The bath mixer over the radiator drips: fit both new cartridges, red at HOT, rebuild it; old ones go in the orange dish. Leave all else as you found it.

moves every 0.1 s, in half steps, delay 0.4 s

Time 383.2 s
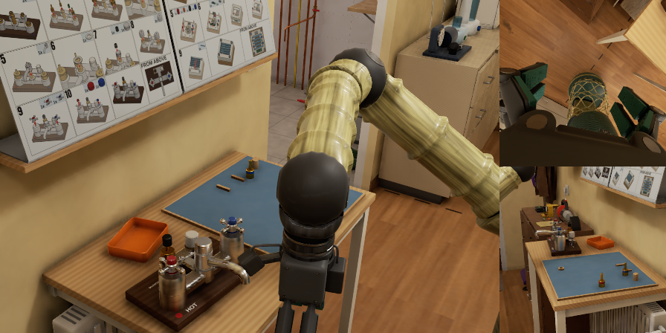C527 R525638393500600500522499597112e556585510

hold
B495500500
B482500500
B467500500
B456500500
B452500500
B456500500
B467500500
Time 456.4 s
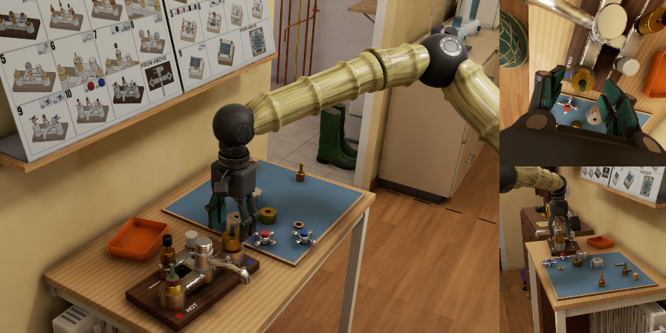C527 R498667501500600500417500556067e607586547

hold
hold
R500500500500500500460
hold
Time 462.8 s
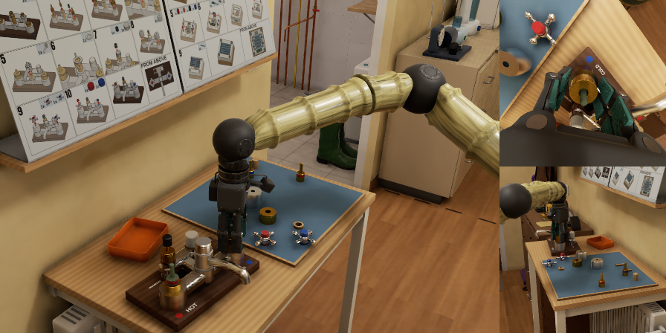C527 R498673501500600500479500402050e604606558

R500500500500604500500
R500498500500604500500
R502498499500602500500
R500498500500602500500e505472482
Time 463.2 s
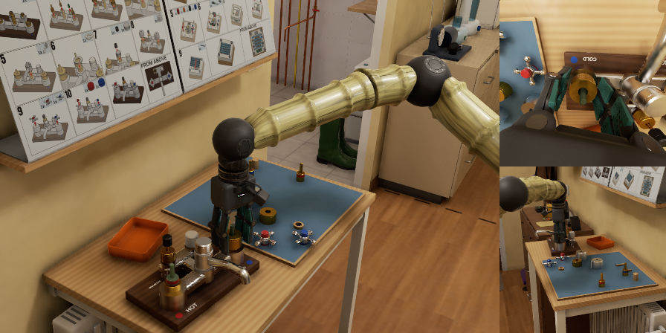C527 R498673501500600500416500446050e604600555

R500500500500596500500
R499500498500560500500
R501500497500522500500
hold
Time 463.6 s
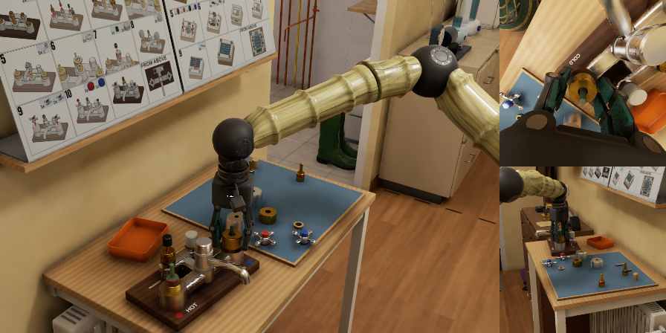C527 R498673501500600500402500522050e605593551

hold
R500498500500476500478
R499496498500448500500
R500498500500424500500
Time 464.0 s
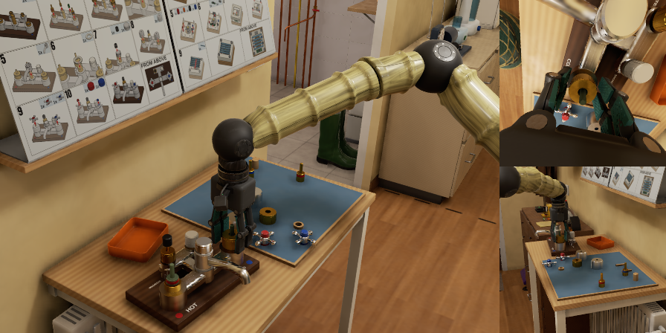C527 R498673501500600500417500556050e605589548

R500498500500406500500
R500498500500398500500
R500498500500396500500
R500498500500396500500
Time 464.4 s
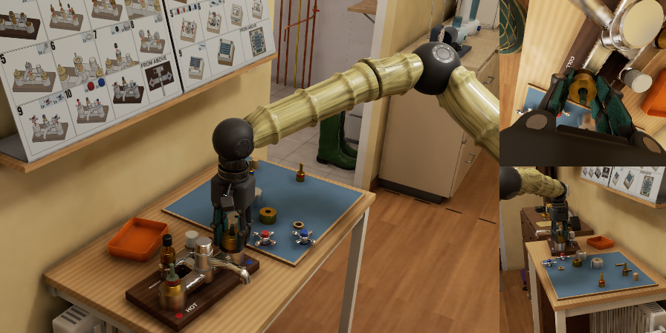C527 R498673501500600500405500533038e605591549

R500498500500396500500
R500498500500396500500e496536520
R500498500500396500500
R500498500500396500500
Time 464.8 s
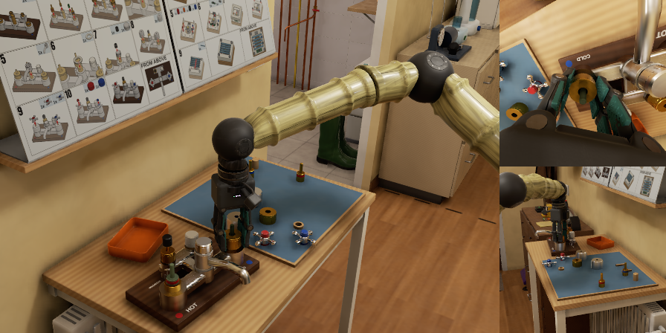C527 R498673501500600500409500458038e605597554

R500498500500396500500
R501498502500394500500
R501498502500396500500
R501498502501396502500
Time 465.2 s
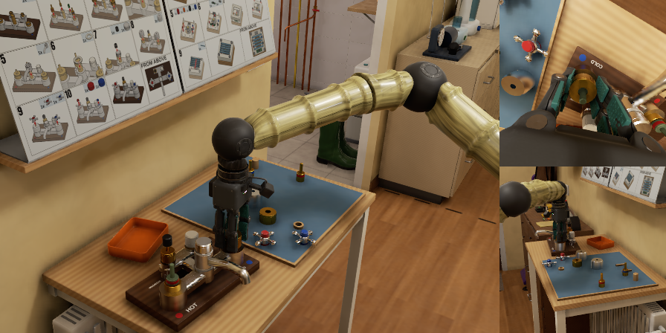C527 R498673501500600500467500406038e604604557

R501498502501398502500
R501498502501396502500
R501498502501396502500e496528511
R501498502501396502500
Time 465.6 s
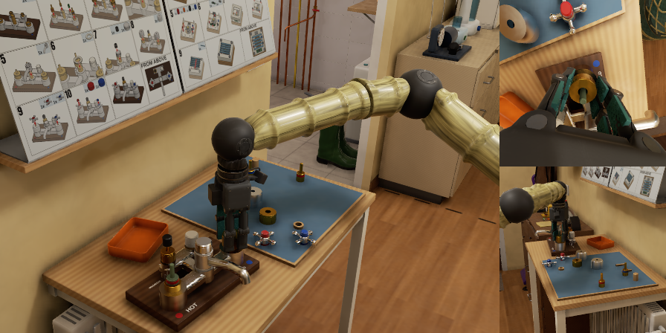C527 R498673501500600500544500410038e603609560

R501498502501396502500
R501498502501394502500
R501498502501396502500
R501498502501396502500
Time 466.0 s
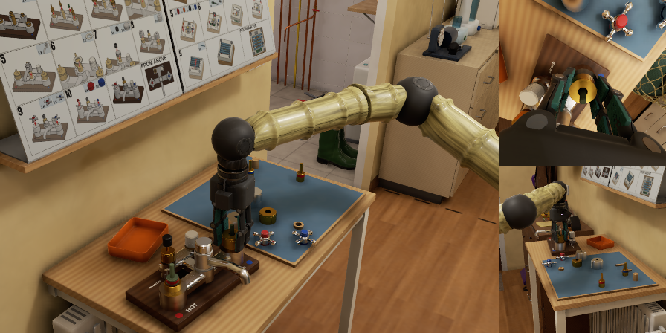C527 R498673501500600500595500468038e602615562

R501498502501398502500
R501498502501396502500
R501498502501396502500e499522507
R501498502501396502500
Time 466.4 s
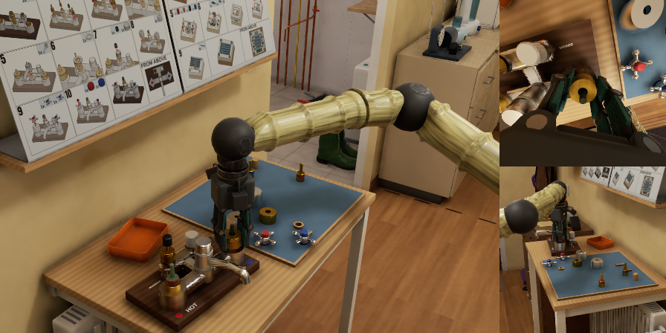C527 R498673501501600500589499545038e601619563

R501498502501404502500
R501498502500442500500
R501500502500480500500
hold
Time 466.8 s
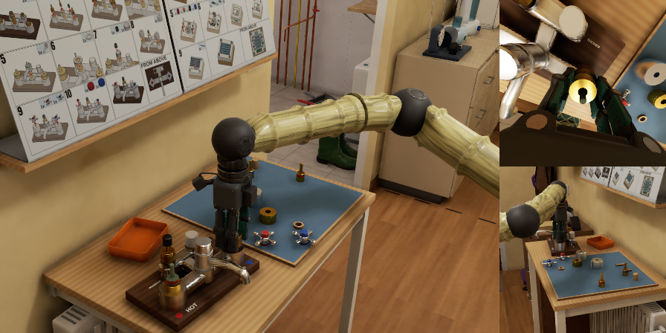C527 R498673501501600500530500595038e600623563

hold
R501500502500524500512
R501502502498550501500
R501502502498576501500
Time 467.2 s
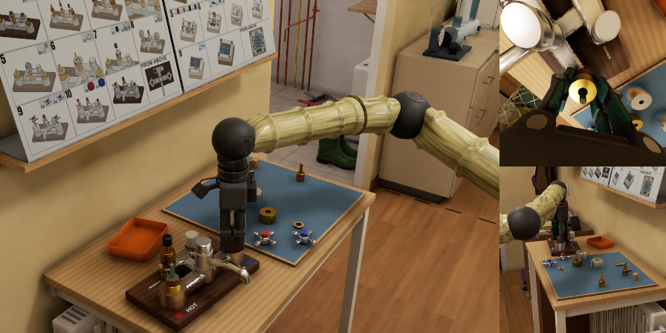C527 R498673501500600500494500600038e600625564

R500500500500596500500
R498498496500604500500e500486496
R500498496500604500500
R502500499500604500500
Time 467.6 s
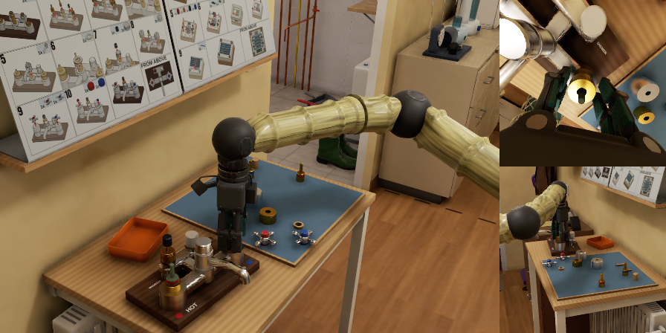C527 R498673501500600500519500598050e600624564

R502498499500604500500
R499498498500604500500
R499500498500604500500e502486495
R500500500500604500500
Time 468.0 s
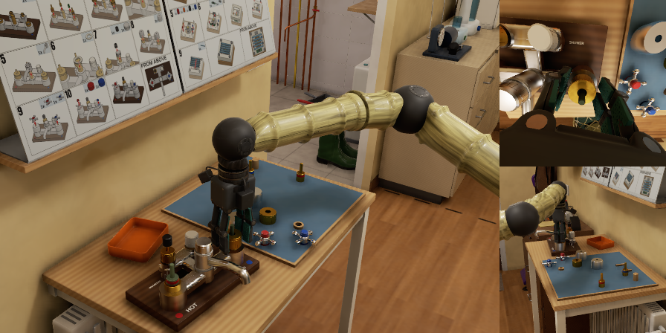C527 R498673501500600500583500556050e601621563

R500500500500604500500
R499496498498604501500
R501498497500604500500
R502500499500604500500
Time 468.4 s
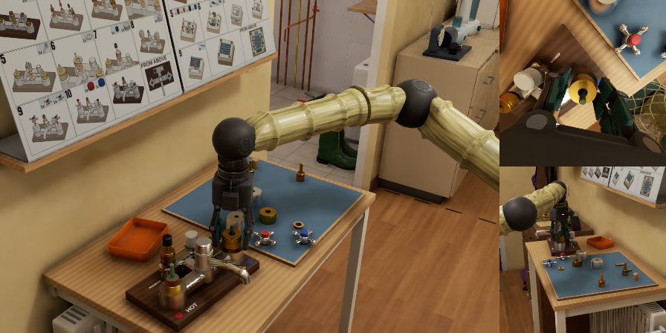C527 R498673501500600500598500480050e602616562

R500498500500602500500
R500498500500602500500e504482494
R499498498500604500500
R501500497498606501500
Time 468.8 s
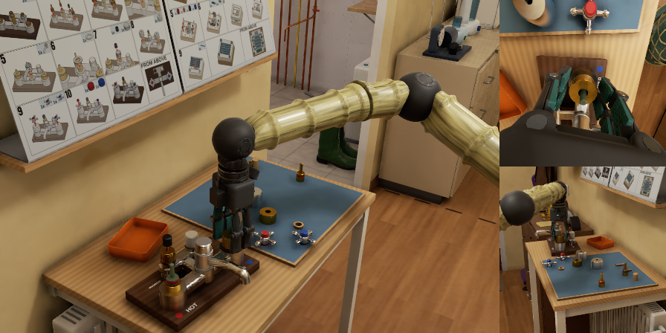C527 R498673501500600500555500416050e602612560

R502500499500604500500
R502498499500604500500
R499498498500604500500
R499498498500604500500
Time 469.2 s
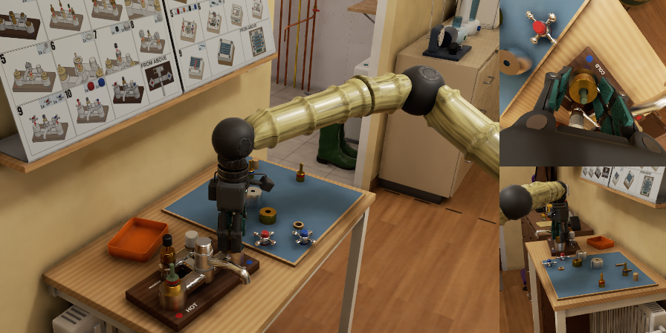C527 R498673501500600500479500402050e603607559

R500500500500604500500
R500498500500604500500e504474485
R502498499500604500500
R499498498500602500500
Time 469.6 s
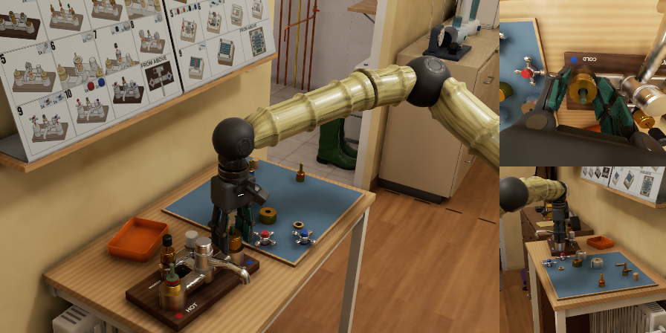C527 R498673501500600500416500446050e604600556

R499500498500596500500
R499498498500560500500
hold
R501500502
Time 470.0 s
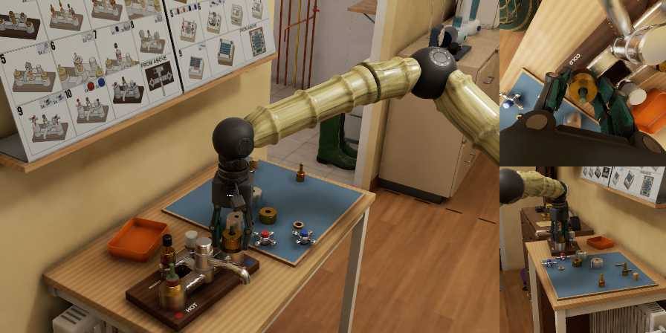C527 R498673501500600500403500523050e605594552

R500500500500500500500
hold
R502498499500496500478
R502498499500476500500
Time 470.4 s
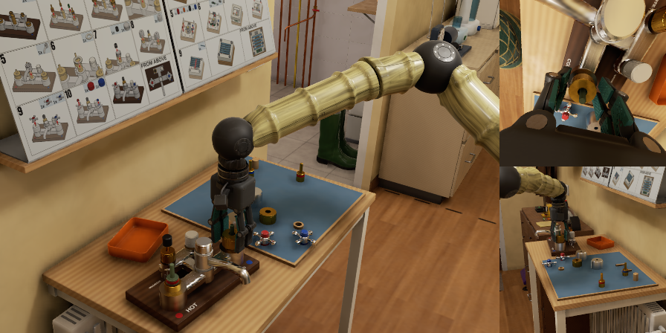C527 R498673501500600500417500556050e605590548

R500498500500452500500
R500500500500426500500
R500500500501406502500
R500500500501398502500
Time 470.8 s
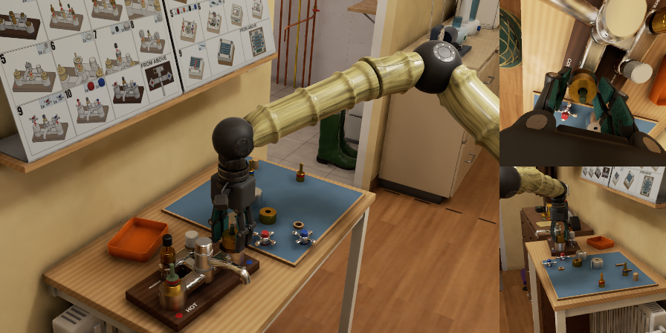C527 R498673501500600500415500553046e606590549

R500500500500396500500
R500500500500396500500e497536523
R500500500500396500500
R500500500500396500500
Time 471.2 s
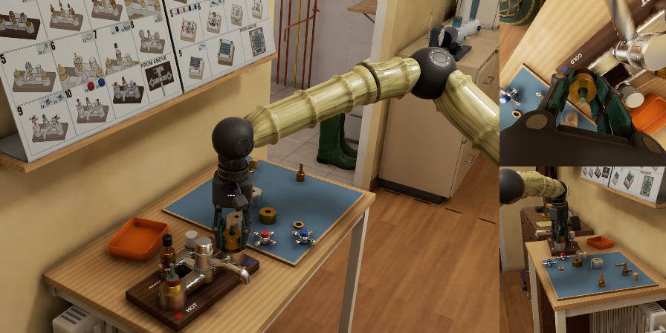C527 R498673501500600500400500496038e605594552

R502500499500398500500
R502500499500396500500
R503500501500396500500
R503500501500396500500
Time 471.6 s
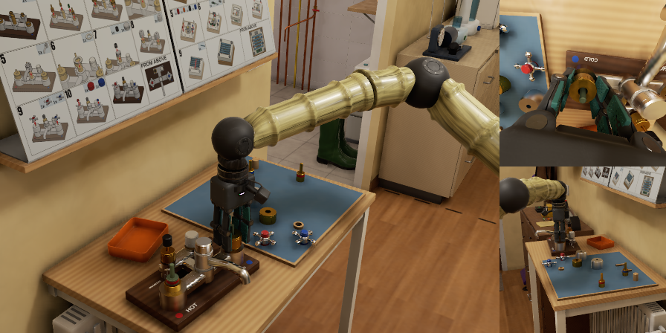C527 R498672501500600500433500426038e604601556

R501500502500396500500
R501500502500396500500e497530512
R501500502500396500500
R501500502500396500500
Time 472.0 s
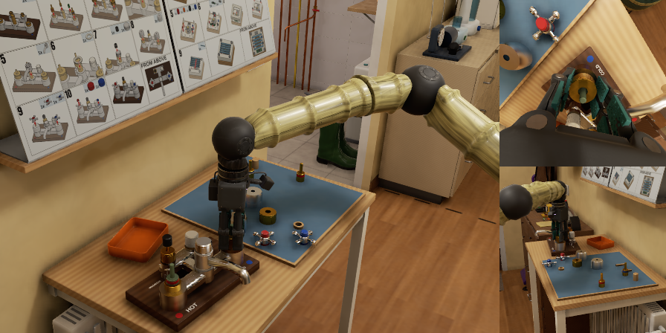C527 R498672501500600500505500400038e603607559

R501500502502394499500
R501500502502396499500
R501500502500396500500
R501500502501396502500
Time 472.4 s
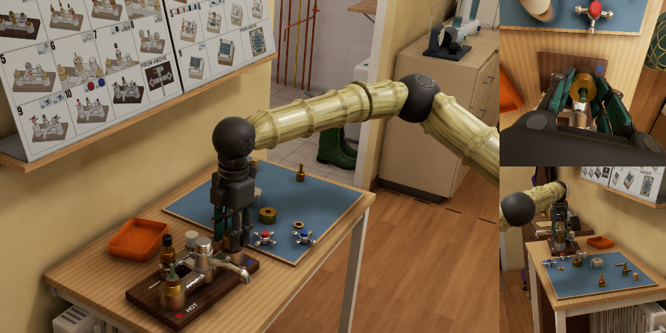C527 R498672501500600500575500434038e602612561

R501500502503396501500e496524506
R501500502503398501500
R501500502501396502500
R501500502501396502500
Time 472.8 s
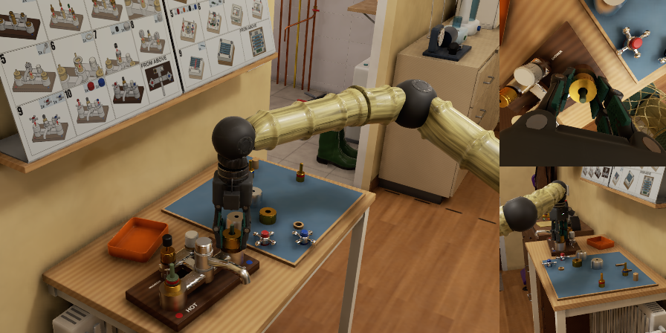C527 R498672500500600499600500508038e602617562

R501500502501396502500
R501500502501396502500
R501500502501404502500
R501500502501440502500
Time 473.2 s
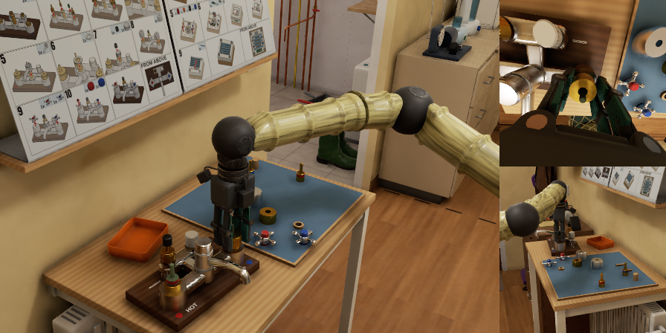C527 R498672501501600500565500576038e601621563

hold
hold
R501500502501500502500
hold
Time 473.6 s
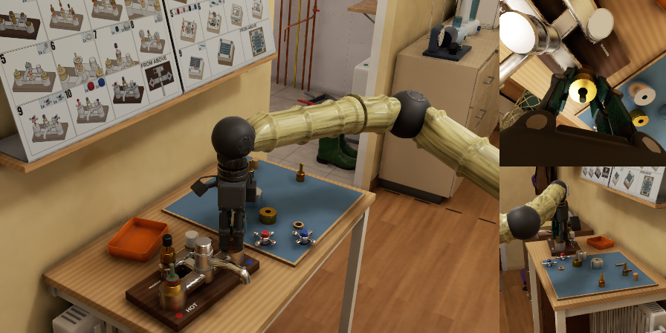C527 R498672501501600500498500600038e600624564

R501500502501504502512
R501502502501524502500e502504504
R500502500501548502500
R499502498500576500500
R500498496500596500500
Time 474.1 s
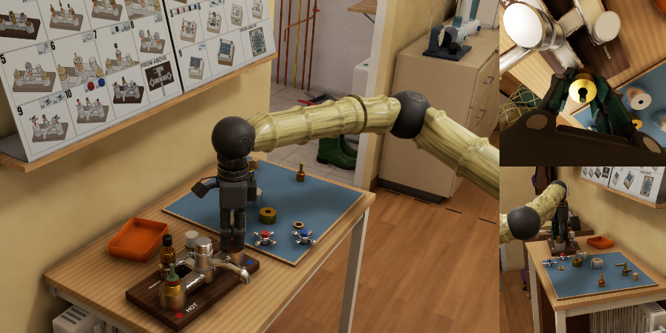C527 R498672501501600500494500600038e600624564

R501498497500602500500
R499498498498604501500
R500500500498604501500
R500498500500604500500e503486497
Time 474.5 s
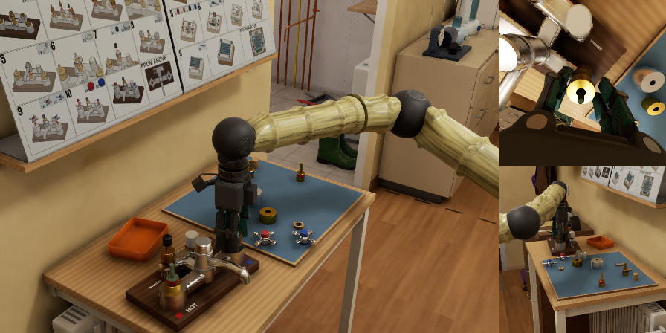C527 R498673501500600500538500593050e600624564

R501500497500604500500
R499500498500602500500
R500498500500604500500
R500498500500604500500
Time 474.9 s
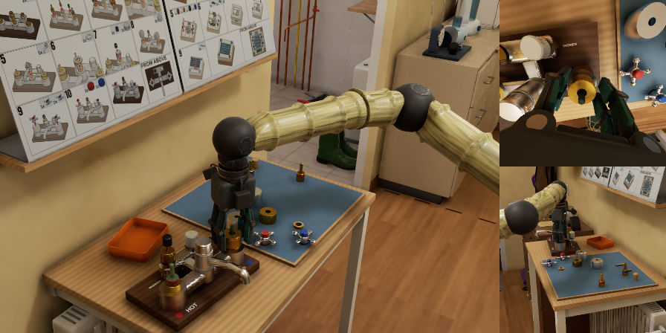C527 R498673501500600500592500538050e601619563

R502500499500602500500
R502498499500604500500e505484496
R499498498500604500500
R499500498498604501500
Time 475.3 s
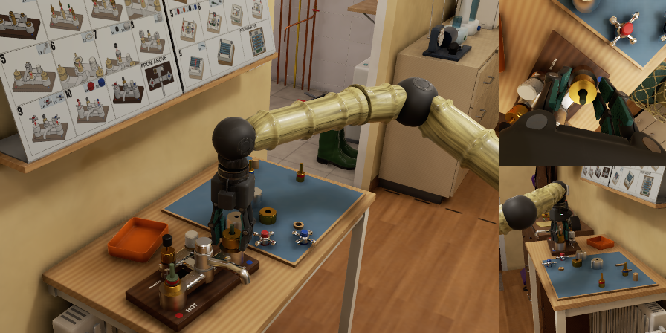C527 R498673501500600500592500461050e602615562

R499498498498604501500
R502498499500604500500
R500498500500604500500
R500500500500604500500
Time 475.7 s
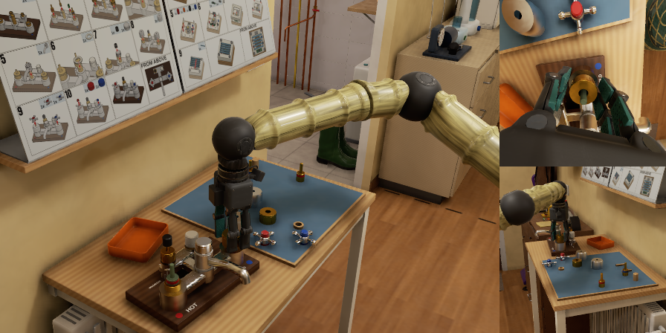C527 R498673501500600500538500407050e603611560

R499498498500604500500
R501500497500604500500e501478488
R501498497500604500500
R500500500500604500500
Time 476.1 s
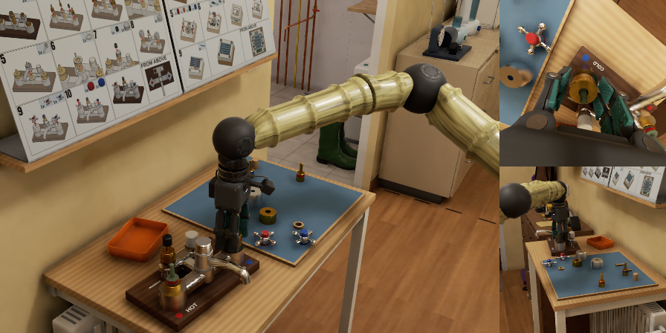C527 R498673501500600500461500408050e604605558

R500498500500602500500
R501498497498602501500
R502498499500604500500
R500498500500596500500
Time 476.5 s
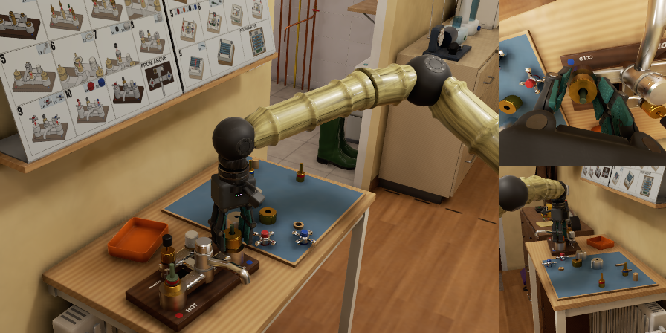C527 R498673501500600500407500464050e604600555

R499498498500560500500
R500500500
R501500502500502500500
hold
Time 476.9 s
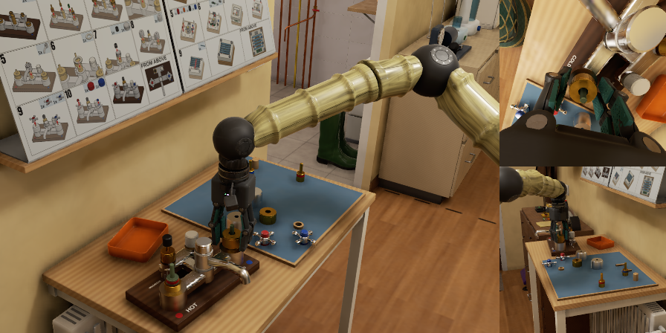C527 R498673501500600500408500540050e605593551

R499498498500496500478
R499498498500476500500
R500498500500452500500
R500500500500426500500
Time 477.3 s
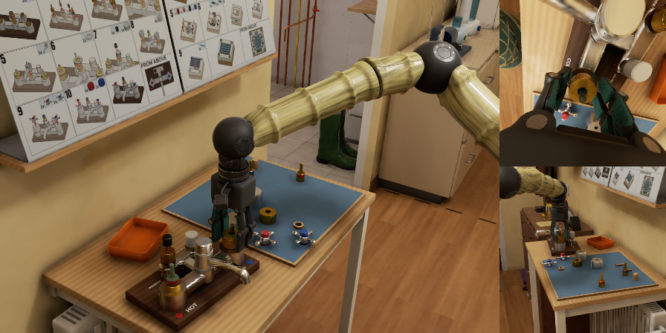C527 R498673501500600500417500556050e606590549

R500500500500406500500
R500500500500398500500e495538524
R500500500500396500500
R500500500500396500500
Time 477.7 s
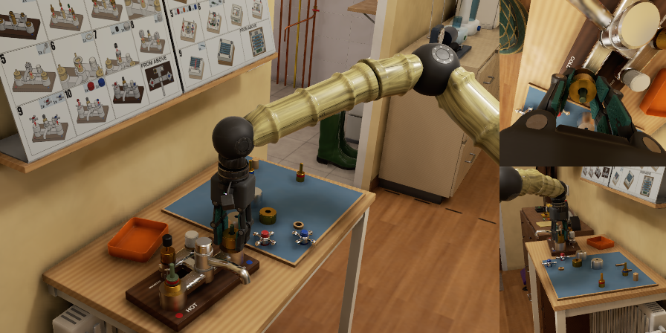C527 R498672501500600500406500533038e605592550

R500500500501396502500
R500500500501396502500
R501500502501396502500
R501500502501394502500
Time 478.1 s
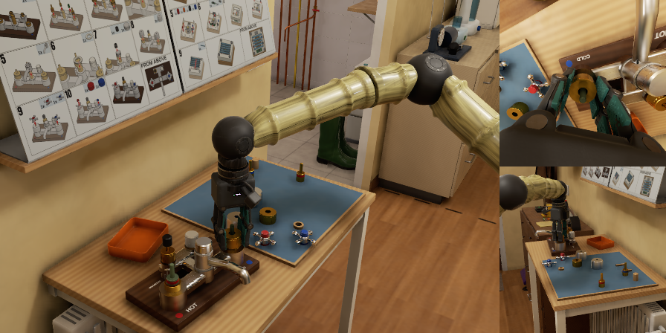C527 R498672501500600500409500458038e604599555

R500500500501396502500
R500500500501396502500e495530513
R500500500501396502500
R501500502501396502500
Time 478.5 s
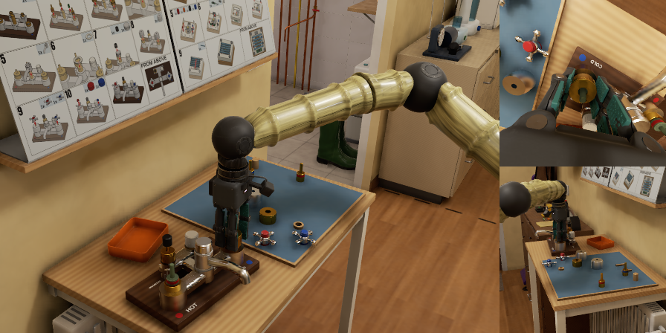C527 R498672501500600500467500406038e604604558

R501500502501396502500
R501500502501396502500
R501500502501396502500
R501500502501396502500
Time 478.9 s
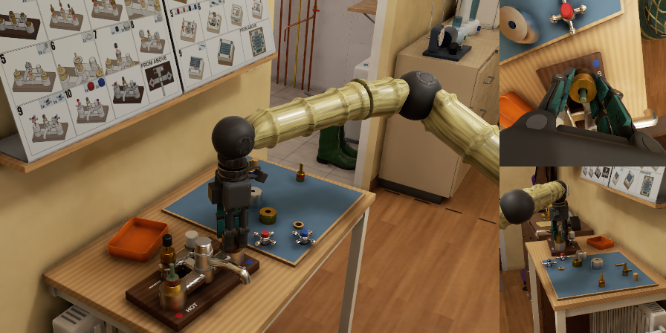C527 R498672501500600500544500410038e603610560

R501500502501396502500e497524508
R501500502501396502500
R501500502501398502500
R501500502501396502500
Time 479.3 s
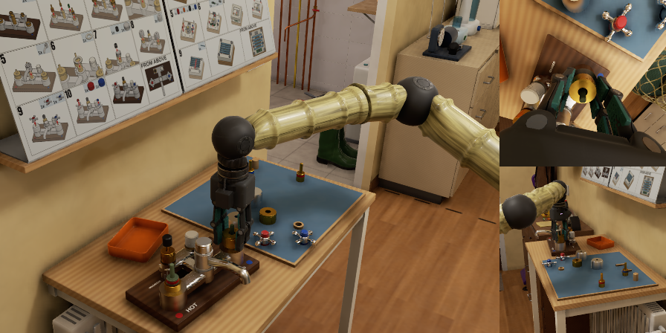C527 R498672501500600500595500468038e602615562

R501500502501396502500
R501500502501396502500
R501500502501396502500e499520507
R501500502501396502500
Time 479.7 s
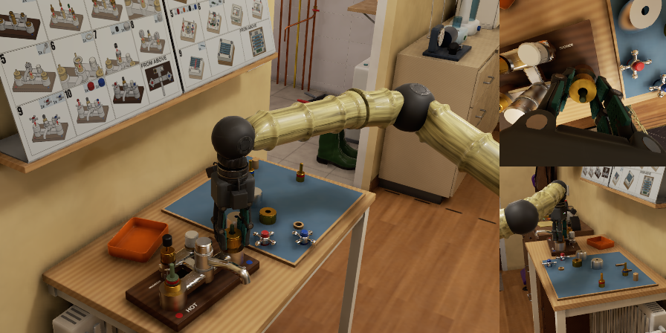C527 R498672501501600500589500545038e601619563

R501500502500404500500
R501500502500440500500
hold
hold
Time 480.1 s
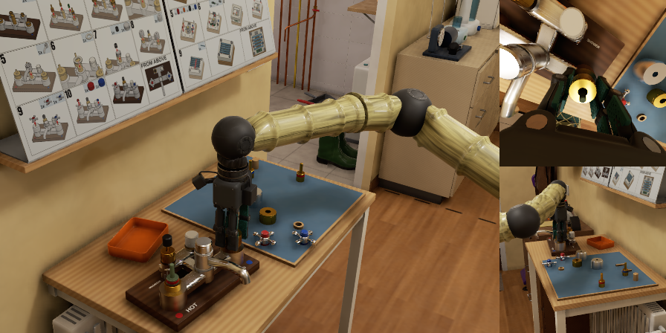C527 R498672501500600500531500595038e600623563

hold
R501502502498524501512
R501502502498550501500
R501502502500576500500e503496501
